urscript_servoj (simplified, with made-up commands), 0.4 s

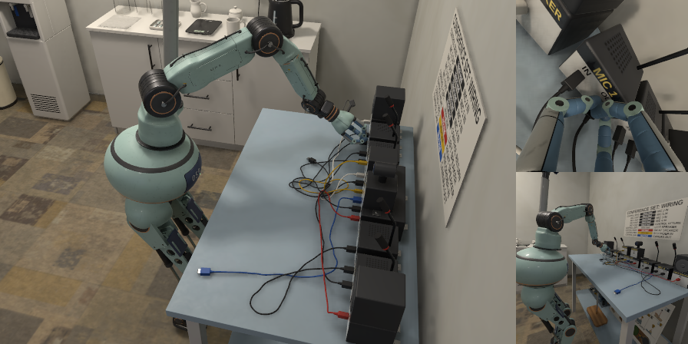R joints -34 56 88 55 -37 32, 638 323 55, 83 2 -55, 26 -89 36, 1, tips 0 -10 141, -8 -4 130, -1 6 139. Torso joints 286. Base. Camera 596 -1158 1027, -20 76 -62, 97 25 0
servoj([-0.5993, 0.9796, 1.5355, 0.9574, -0.6431, 0.5502])
rq_move(254)
set_thumb([0.000, -0.010, 0.141])
set_index([-0.008, -0.004, 0.130])
set_middle([-0.001, 0.006, 0.139])
set_torso([0.286])
set_base([0.000, 0.000, 0.0000])

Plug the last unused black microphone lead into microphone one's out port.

servoj([-0.5903, 0.9950, 1.5178, 0.9494, -0.6399, 0.5519])
rq_move(243)
set_thumb([0.000, 0.005, 0.133])
set_index([-0.009, -0.005, 0.132])
set_middle([0.013, -0.008, 0.127])
set_base([0.000, 0.000, -0.0002])
